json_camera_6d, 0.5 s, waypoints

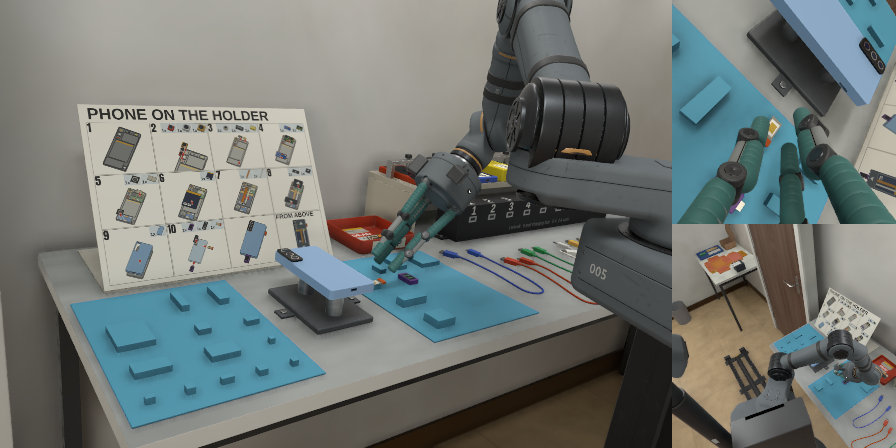R 83 54 969, -65 74 -18, -52 -60 -61, 28. Base. Camera 390, 10 -95 -30
{"arm": {"position": [0.083, 0.054, 0.969], "rotation": [0.555, 0.306, -0.774, -0.516, -0.603, -0.608], "gripper": 0.028}, "base": [0.000, 0.000, 0.000]}

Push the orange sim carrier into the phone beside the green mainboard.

{"arm": {"position": [0.095, 0.071, 0.987], "rotation": [0.555, 0.303, -0.774, -0.460, -0.663, -0.590], "gripper": 0.028}, "base": [0.000, 0.000, 0.000]}
